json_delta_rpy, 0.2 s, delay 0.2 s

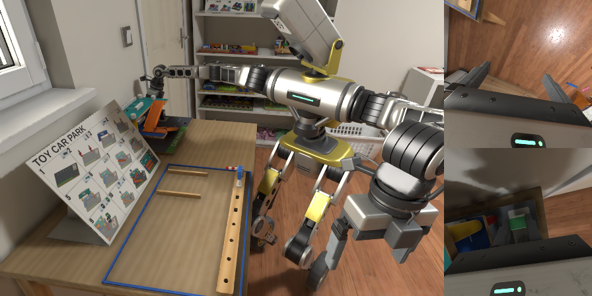R 190 -798 70, 25 -24 -94, -82 -56 -7, 31. L 531 348 240, 0 0 -100, -75 66 0, 110. Base. Camera 901 355 613, -64 -57 -51, -67 74 2

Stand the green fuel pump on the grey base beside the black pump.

{"right": {"position": {"x": 0.1, "y": 0.1, "z": -5.0}, "grip": 0.00}}
